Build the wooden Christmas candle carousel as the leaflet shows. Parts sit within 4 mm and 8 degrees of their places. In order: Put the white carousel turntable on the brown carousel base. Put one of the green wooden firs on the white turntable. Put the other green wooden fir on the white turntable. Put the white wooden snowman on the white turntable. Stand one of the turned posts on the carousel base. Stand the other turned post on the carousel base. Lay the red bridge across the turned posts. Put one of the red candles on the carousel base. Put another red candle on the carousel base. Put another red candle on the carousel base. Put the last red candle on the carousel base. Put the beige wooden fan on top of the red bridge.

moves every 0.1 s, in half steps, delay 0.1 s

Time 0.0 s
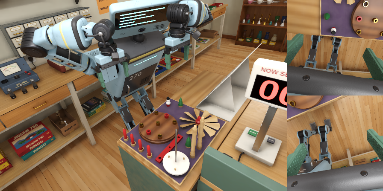C535 R456596417499600500421499438110e381549430 L528593437501600500421500439110e571557499

hold
R500496500 L500496500e503504496
R500486500e499484506 L500484502e506508489
R500472502e498468510 L500470502e505504485
R500458502498500500500e498458512 L500458502498500498500e501494484
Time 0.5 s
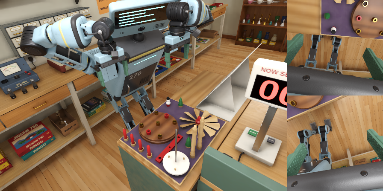C535 R456594417499600500421499438110e381547431 L528590437501600500421500439110e571558498

R498446502e497452514 L498448502e496486487
R498448502e498450512 L498448502e494478491
R500456502500500498500e498450510 L500454500e495472495
R500456500e498448510 L500456500e492470499
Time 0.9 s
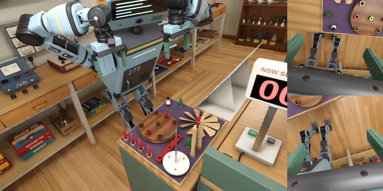C535 R456582418500600499421499438110e381535434 L527578438502600499421500439110e570553495

R500454500498500500500e500446512 L500454500498500500500e492468500
R500456502e500448512 L498456502e491466502
R500458502e500450512 L500458502e489468502
R500464500e498452510 L500462502e487470504
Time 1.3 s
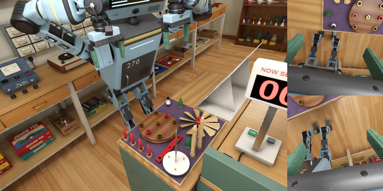C535 R456572418500600498421499438110e381523437 L527568438502600498421500439110e568546495

R500466500e498450510 L500464500e487470506
R498460500e499446514 L500460500e482468507
R500458500e501446514 L500460500e478470508
R502462500e504448513 L500466500e476472510
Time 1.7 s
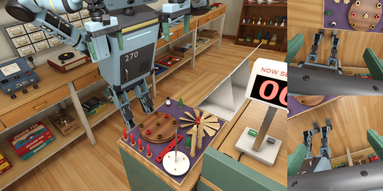C535 R455563418500600498421499438110e381512440 L527559438502600498421500439110e564539497

R502472498e506450511 L503474496e473470513
R503486494502500500500e511460508 L505488495502500500500e475476516
R505502493504500503500e513480498 L505504493504500503500e484492507
L503512494
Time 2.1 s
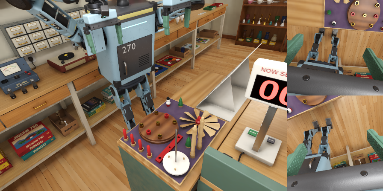C535 R456559417499600499421499438110e383503441 L528555438501600499421500439110e559534500

hold
hold
R497494504
hold
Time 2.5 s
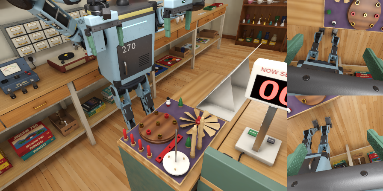C535 R456560417499600500421499438110e384504440 L528556437500600500421500439110e560535499

hold
R494498497500502498500
R487496495500506498500
R479496494500508498500
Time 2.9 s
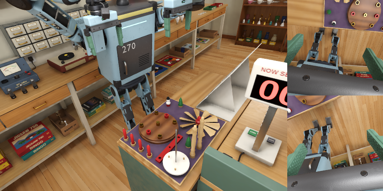C535 R455560416500600500420500440110e382504441 L528557437500600500421500439110e560535499

R473496491501510496500
R468498488499512494500 L500498500
R462500487501514494500
R458500488503516494500e457522512
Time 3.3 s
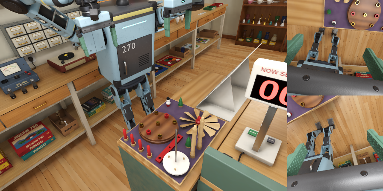C535 R448560414504600500415503447110e374508441 L528556437500600500421500439110e560535499

R454504487503518493500e453528513
R453508489504520491500e449536511
R453512491506520491500
R454518493506518491500
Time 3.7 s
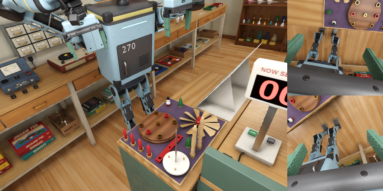C535 R438561412511599503409511460110e364516444 L528556437501600499421500439110e560535499

R456524496508516489500
R464528499510516490500
R469534500512514490500
R479538504512512490500e467572490
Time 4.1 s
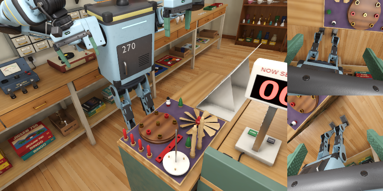C535 R430568411520598508406521472110e353530443 L528556437501600500421500439110e560535499

R488540508512508490500e475578483
R498542510514506490500e484580477
R508540512514502492500e493578470
R519540516511498494500e502576466
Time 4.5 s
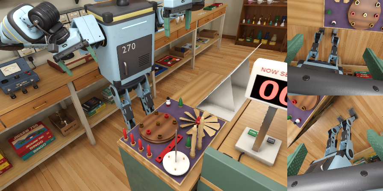C535 R429576413527595516407530479110e350543440 L528556437501600500421500439110e560535499

R527536517511496494500e513572462
R535534521511492498500e525568454
R541530522506490499500
R546528525504488501500e539552453
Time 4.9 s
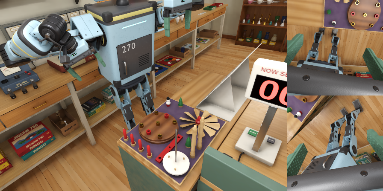C535 R437584418529593525409534476110e354562429 L528556437501600499421500439110e560535500

R550522528502484502500e550544448
R550514528499484504500e556530450
R547510529497484506500e558518454
R545508529495484507500e559510456
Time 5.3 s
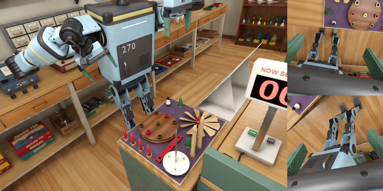C535 R448588424522594527412531465110e366569418 L528556437501600500421500439110e560535499

R543506529493484507500e560500461
R540504528488484508500e560494464
R536502525486484510500e559488466
R530500522486486510500e556482472
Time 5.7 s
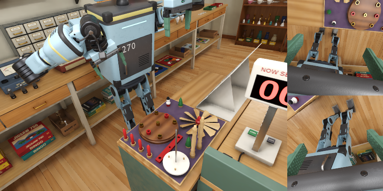C535 R456589429514596523414523454110e376569412 L528556437501600500421500439110e560535499

R527500521486488508500e551478477
R523498519486488508500e548476481
R519498516486490510500e546474484
R516498513486492508500e539474489
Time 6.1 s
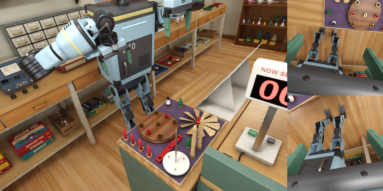C535 R461589433506599513418512444110e388564406 L528556437501600500421500439110e560535499

R512498510487494506500e532476492
R509500508489494506500e528480493
R507498505491496504500e523482496
R505496505491496502500e517486497
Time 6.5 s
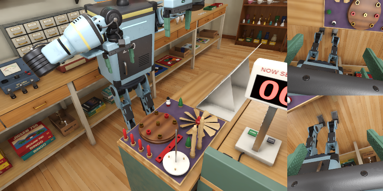C535 R464588435500600503420502440110e397558404 L528556437501600500421500439110e560535499

R504498503
R502500502498498502500
hold
R500500500
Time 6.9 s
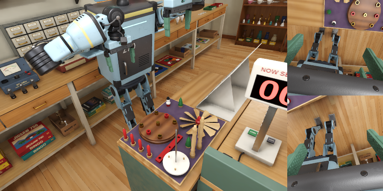C535 R465588436499600500421499438110e399557404 L528556437501600500421500439110e560535499

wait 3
B501496501
B502491502
B503485504
B505481505
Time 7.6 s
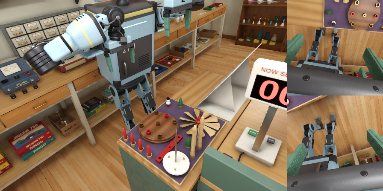C535 R464588434499600500422499438110e397557401 L527556436500600499421500438110e558535497

B506476506
B507472506
B507469507
B508466508
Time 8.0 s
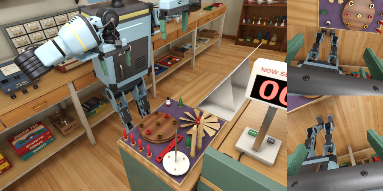C535 R459588426499600500423499437110e394557393 L523556429500600499422500437110e553535492

B508465509
B509464509
B509464509
B509465509
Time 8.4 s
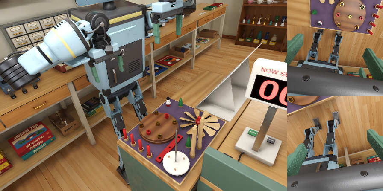C535 R451588412499600500424499435110e386557375 L514556417501600500424500435110e542535479

B508467508
B507470507
B506473507
B505477506
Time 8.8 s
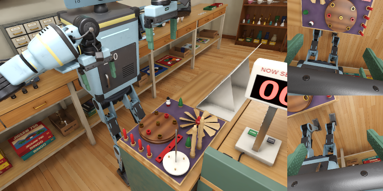C535 R445588402499600500426499433110e382557365 L508556407501600500425500433110e536535472

B504482504
B503487503
B502492502
hold
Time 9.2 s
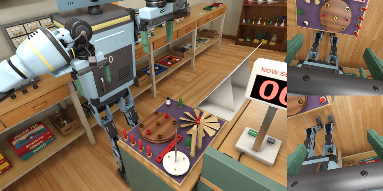C535 R441588395499600500427499432110e379557357 L504556401501600500426500432110e531535466

hold
hold
hold
hold
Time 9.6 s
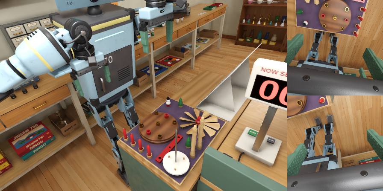C535 R442588394499600500427499432110e379557357 L505556401501600500426500432110e531535466

R516504489500500500460e506494499 L505510507498506498460e515498515
R537510478500500500460e516488499 L515522519496514497460e531496530
R557514468500498500460e531494498 L527534531493520495460e546494547
R573516459500498500460 L531544538491526494460e554492561
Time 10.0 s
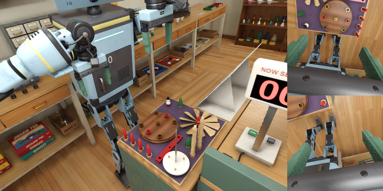C535 R446590391499600500427499432080e382556356 L506559404502600497422500438080e537534472

R580520454498498500460 L533550543491530494466e555500565
R583522450498498498471 L532552545491532494500e555518563
R585522449 L532550545489532496500e554532561
R585522449500498498500 L533554543489532496500e551540563
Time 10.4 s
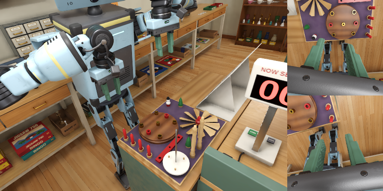C535 R464594381499600500428499430030e395558356 L514570413506599489410500457039e549538486

R585522449 L533552543489532496500
R585522449498498498500 L532550545489532496500
R585524451 L530552544490532498500
R585522449498498498500 L530552544490532498500
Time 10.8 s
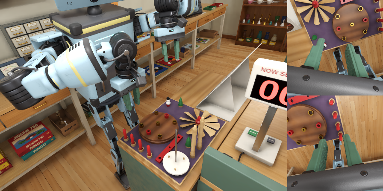C535 R482599370499600501429500429030e410560358 L521582422505598478402501480039e559547500

R587522449498498498500 L530552544488532500500
R587522449 L531550542488530500500e524558580
R582522452498498500500 L529548542488530500500e518554579
R576520455 L527546540490528500500e510542577
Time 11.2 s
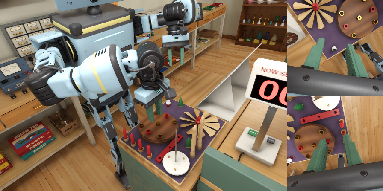C535 R501603359499600500430500429030e427561365 L527593432499595469400500504039e564559518

R559518466498498498500 L521538530492522500500
R541506475 L512522521494516501500
R521506486 L504514511498508502500
L502504502
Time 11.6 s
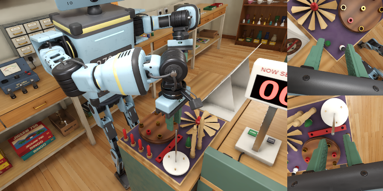C535 R511606353500600500431500428030e437561371 L531599438494593464402501519039e565563527

hold
R500500500
hold
hold
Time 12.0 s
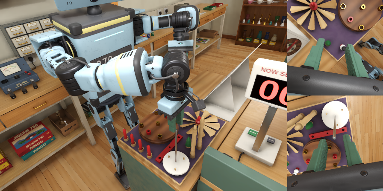C535 R512606352500600499431500428030e438561371 L531600438493593464402500519039e565564528

hold
R502500500
hold
hold
hold
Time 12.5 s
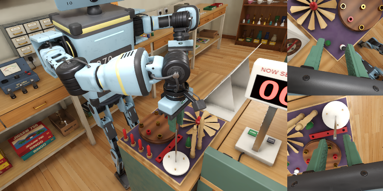C535 R513606352500600499431500428030e438561372 L531600438493593464402500519039e565564528

R500516500500498502500
R500534502
R500554502
R500560500498500500500
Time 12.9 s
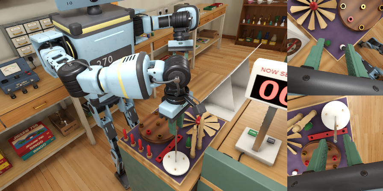C535 R513613352499600499432499427030e438565372 L531600438493593464402500519039e565564528

R500556500e496522497
R500542500e498514498
R500526500
R500516500
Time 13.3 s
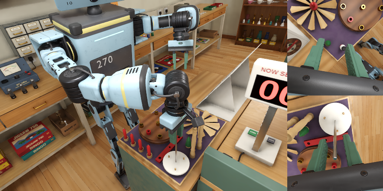C535 R513623352499600499432498427030e438569371 L531600438493593465402500519039e565564527

hold
R500502500
R500502502500500500470
hold
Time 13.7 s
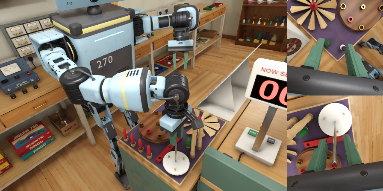C535 R513624352499600499432499427021e437570371 L531600438493593464402500519039e565564527

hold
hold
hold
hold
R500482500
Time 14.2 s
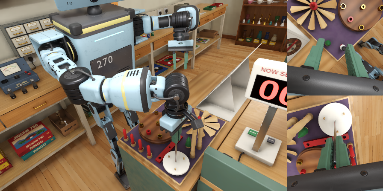C535 R512624352499600499432498427005e437570371 L531600438493593464402500519039e565564527

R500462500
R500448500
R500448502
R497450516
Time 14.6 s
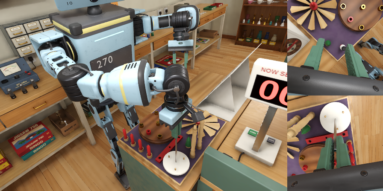C535 R512614352500600498432499427006e438565371 L531600438493593464402500519039e565564527

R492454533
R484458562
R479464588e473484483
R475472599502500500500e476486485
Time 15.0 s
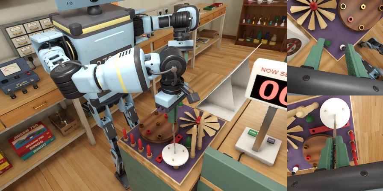C535 R509605365500600498432498427005e433561368 L531600438493593464402500519039e565564527

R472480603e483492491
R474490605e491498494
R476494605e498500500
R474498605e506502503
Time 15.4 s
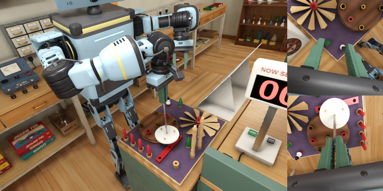C535 R504602387500600498432498427005e431560367 L531600438493593465402500519039e565564527

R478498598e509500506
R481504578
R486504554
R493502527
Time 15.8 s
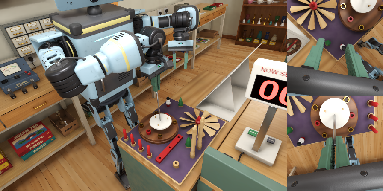C535 R500603404500600498431499427005e433560368 L531600438493593464402500519039e565564527

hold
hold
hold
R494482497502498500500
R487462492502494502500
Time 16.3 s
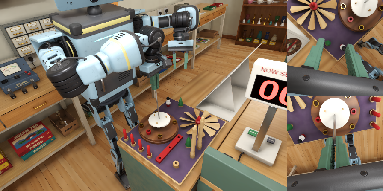C535 R499602405500600499432499427005e433560368 L531600438493593464402500519039e565564527

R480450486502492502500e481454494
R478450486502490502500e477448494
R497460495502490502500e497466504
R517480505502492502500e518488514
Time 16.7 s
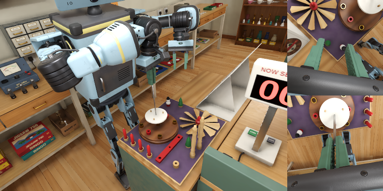C535 R495592403498600500436499423005e430552367 L531600438493593464402500519039e565564527

R524510513502492502500e522504512
R516534513502494502500
R504548509502496502500
R499540504500496500500
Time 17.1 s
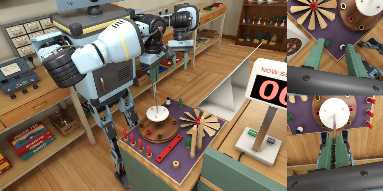C535 R499595405496600501440499420005e433553369 L532600438493593465402500519039e565564527

R498526502
hold
hold
R500504500
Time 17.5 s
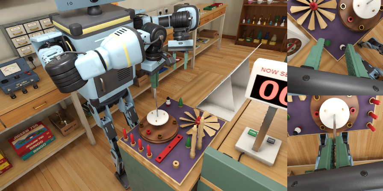C535 R499600406496600501442499419005e433556369 L531600438493593464402500519039e565564527

R500510500502498500500
R500510498
R500506498
R500506500
